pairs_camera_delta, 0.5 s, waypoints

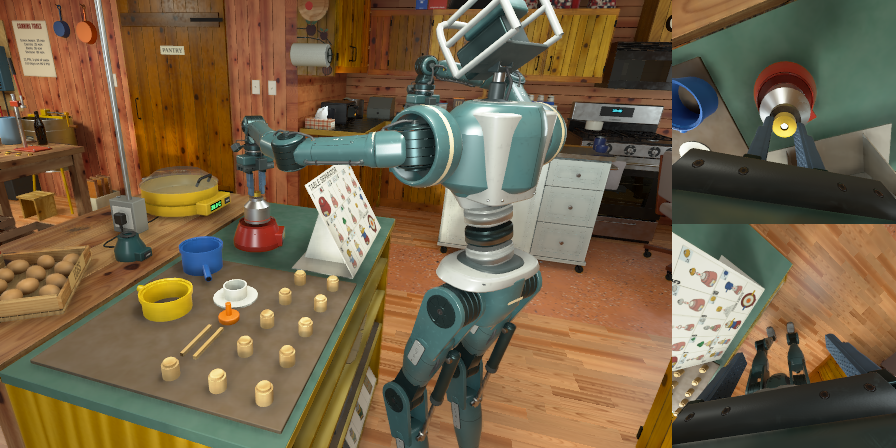R 283 -312 1369, -3 93 36, 83 -17 53, 110. L -259 -107 1319, -3 94 34, 73 -22 65, 30. Base. Camera 566, 3 -93 -36

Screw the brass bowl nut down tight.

R: position x=+0 y=+0 z=+0 | L: position x=-3 y=-1 z=+1 rotation rx=-1.7 ry=+59.6 rz=+21.5 grip=-30 | base forward=+0 left=+0 turn_left=+0.0
